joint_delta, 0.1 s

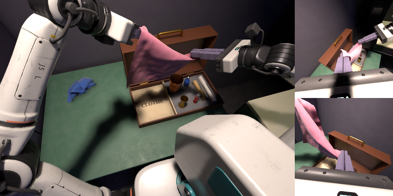R joints 132 60 -82 114 -81 66 -148, 481 -147 1186, 74 48 -47, 54 -84 0, 2. L joints 155 28 -110 67 -34 74 -7, 483 58 1298, 48 -61 -64, -79 -62 0, 2. Torso joints 208. Base. Camera 81 128 1584, 52 -11 -85, -22 -98 -1

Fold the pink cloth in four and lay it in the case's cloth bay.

R500500500500500500500501 L501500500500500500501498 B500500500
